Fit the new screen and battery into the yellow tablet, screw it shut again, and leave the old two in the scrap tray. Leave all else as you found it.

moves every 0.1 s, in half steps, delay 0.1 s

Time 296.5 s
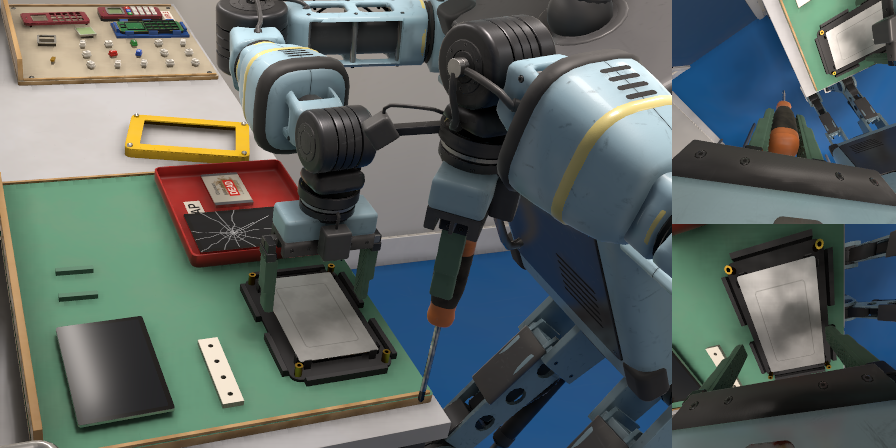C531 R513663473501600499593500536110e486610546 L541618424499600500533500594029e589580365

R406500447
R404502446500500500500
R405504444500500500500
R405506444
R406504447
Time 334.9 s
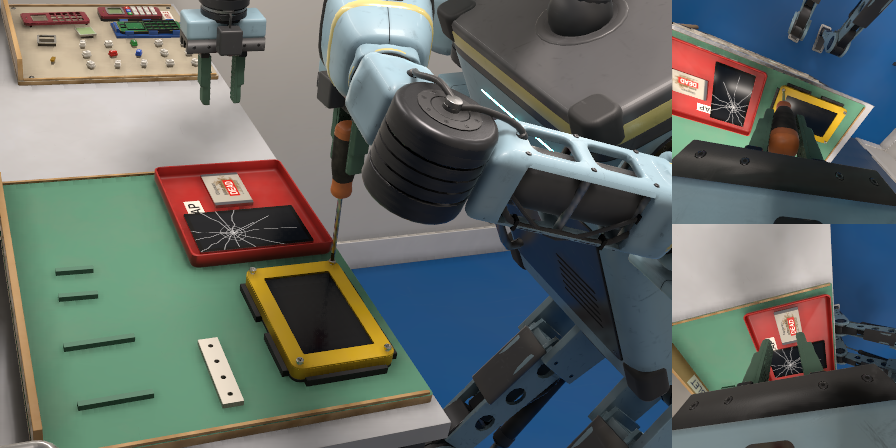C531 R475639557501600500594499535034e512603622 L521632504501600501548500412029e532588427

L500506500503614499500
L500506500503614499500e497516501
L499506502501606498500
L499506502500568500500
hold
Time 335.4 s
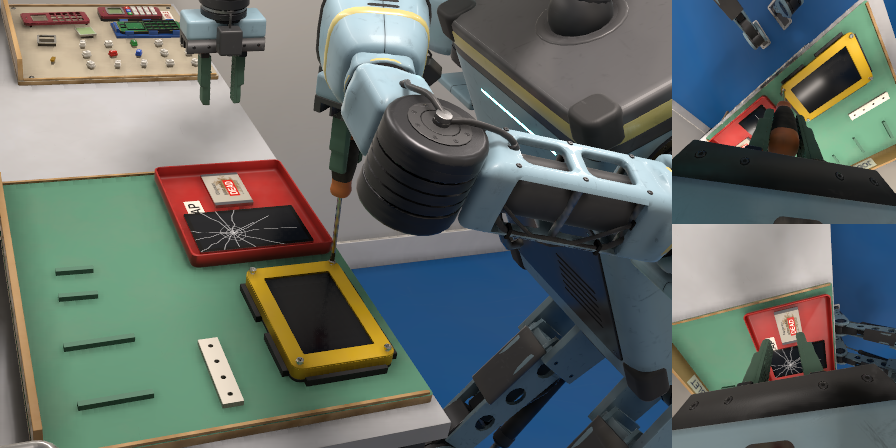C531 R475639557501600500594499535034e512603622 L521632504501600499441500419029e531592429

L500506500502504501500
hold
L500504500
L500496500e502490496
L501490498500492500500e505474496
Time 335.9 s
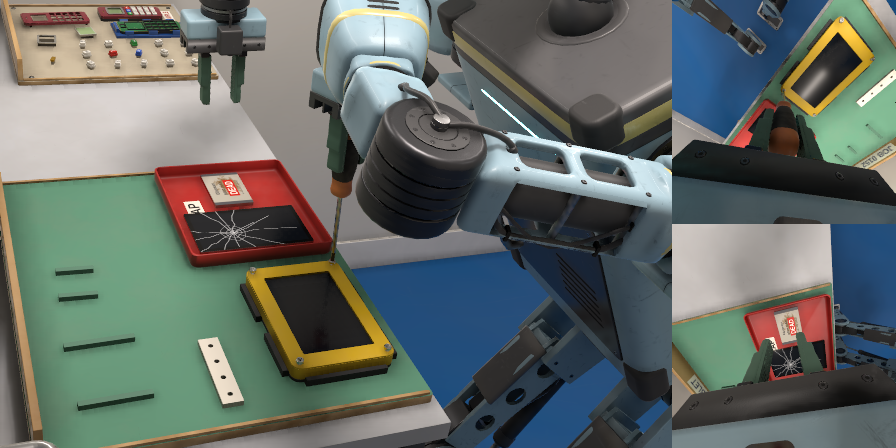C531 R475639557501600500594499535034e512603622 L521632504501600499432500426029e531592429

Re500498500 L501490498500450500500e508460493
L501494498500406500500e508464493
L501498498500384500500
L500498500500380500500e506476497
L502500501498380499500
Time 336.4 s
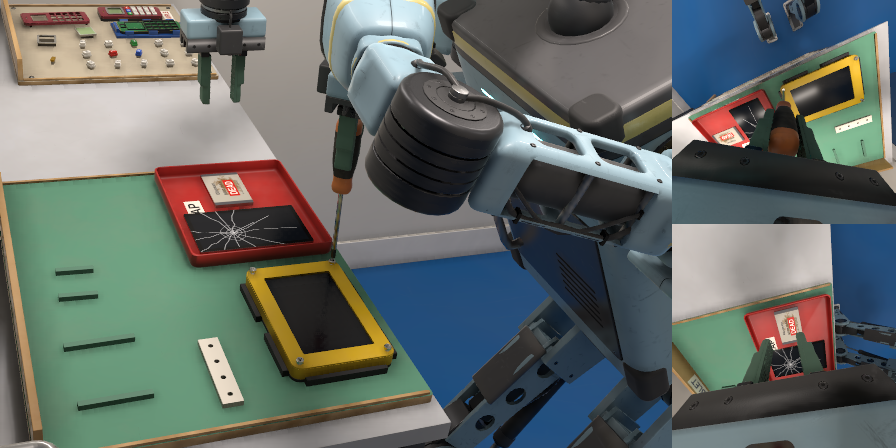C531 R475639557501600500594499535034e512603622 L521630504501600500473500404029e533585427

R500500500 L502498501498380499500e508472498
L500498500500380500500
L500500500500382500500
L500500500500386500500
L500500500500392500500
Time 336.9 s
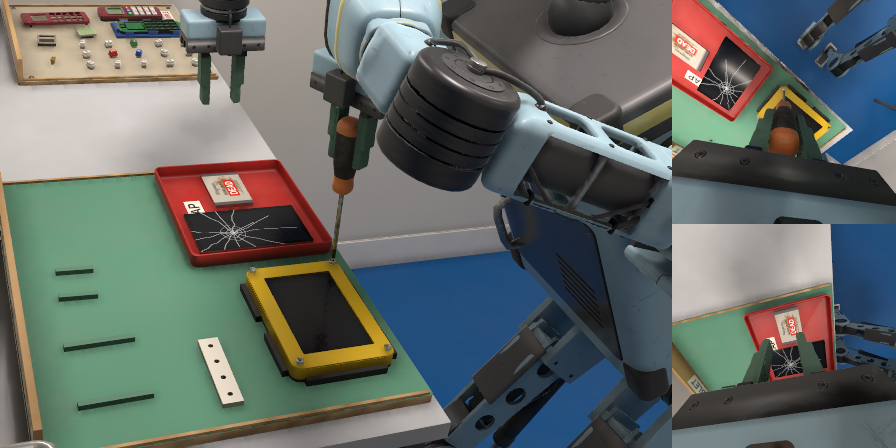C531 R475639557501600500594499535034e512603622 L521630504500600501582500442029e534578427

L500498500498390499500
L499498502499386497500e511470506
L499500502500382500500
L499500502500380500500
L500498500500380500500e515464506
